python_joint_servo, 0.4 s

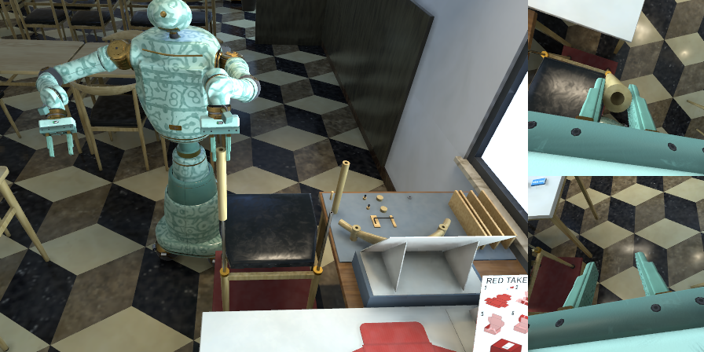R joints 55 65 -48 114 80 -64 -141, 544 -283 1145, 68 31 -66, 41 -91 0, 51. L joints 101 26 -59 46 103 -126 -108, 653 331 1300, 34 9 -94, 27 -96 0, 30. Torso joints 431. Base. Camera 1517 541 1976, -76 -7 -65, -13 99 5
right.servo_j([0.954, 1.137, -0.841, 1.991, 1.389, -1.126, -2.469])
right.gripper.move(0.051)
left.servo_j([1.759, 0.456, -1.021, 0.797, 1.794, -2.200, -1.881])
left.gripper.move(0.030)
torso.move(0.431)
base.move(0.000, 0.000, 0.000)

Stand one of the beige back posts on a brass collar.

left.servo_j([1.624, 0.519, -1.021, 0.937, 1.734, -2.101, -1.862])
left.gripper.move(0.000)
